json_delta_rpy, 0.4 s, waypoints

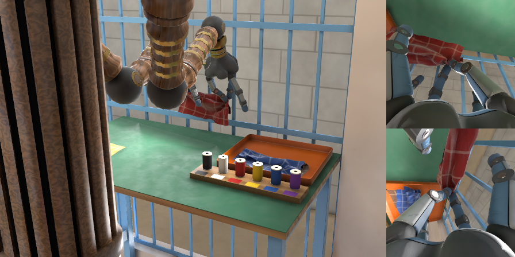R 805 5 178, 37 0 -93, 80 -51 32, 0, tips 0 -10 182, 115 0 177, 0 7 183, -115 0 177. L 805 188 180, 38 0 -93, -75 59 -30, 0, tips 0 8 181, 116 0 177, 1 -11 181, -115 0 177. Base. Camera -651 -724 618, 81 49 -33, 51 -86 -2

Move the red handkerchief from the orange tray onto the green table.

{"right": {"position": {"x": 8.5, "y": 91.0, "z": -14.4}, "rotation": {"roll": 0.1, "pitch": 1.8, "yaw": 0.7}, "thumb": {"thumb_x": 0.0, "thumb_y": 32.0, "thumb_z": -22.3}, "index": {"index_x": -0.1, "index_y": 0.0, "index_z": 0.1}, "middle": {"middle_x": 0.1, "middle_y": -45.2, "middle_z": -33.2}, "ring": {"ring_x": -0.1, "ring_y": 0.0, "ring_z": -0.1}}, "left": {"position": {"x": 8.7, "y": 92.1, "z": -15.3}, "rotation": {"roll": -1.5, "pitch": 1.8, "yaw": 3.4}, "thumb": {"thumb_x": 0.0, "thumb_y": -30.9, "thumb_z": -21.2}, "index": {"index_x": 0.4, "index_y": 0.1, "index_z": 0.1}, "middle": {"middle_x": -1.2, "middle_y": 41.3, "middle_z": -31.4}, "ring": {"ring_x": -0.7, "ring_y": 0.0, "ring_z": -0.7}}}
